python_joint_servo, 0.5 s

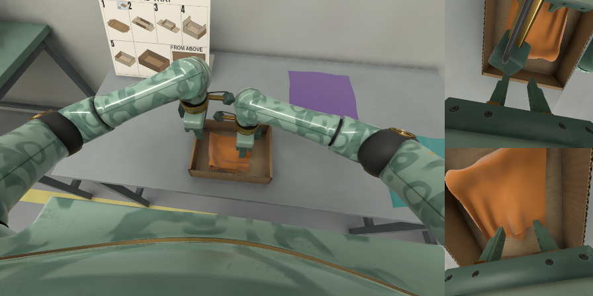R joints 58 12 -83 81 88 -102 9, 418 -25 820, -4 0 -100, 100 1 -4, 51. L joints 51 27 -63 103 96 -124 17, 421 112 899, 1 -1 -100, -100 0 -1, 33. Torso joints 383. Base. Head 7 63. Camera 113 8 1400, 45 5 -89, 12 -99 0
right.servo_j([1.008, 0.215, -1.444, 1.418, 1.538, -1.774, 0.162])
right.gripper.move(0.051)
left.servo_j([0.893, 0.468, -1.106, 1.800, 1.677, -2.168, 0.295])
left.gripper.move(0.033)
torso.move(0.383)
base.move(0.000, 0.000, 0.000)
head.move(0.120, 1.099)

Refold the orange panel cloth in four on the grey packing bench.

right.servo_j([0.982, 0.204, -1.449, 1.380, 1.501, -1.738, 0.127])
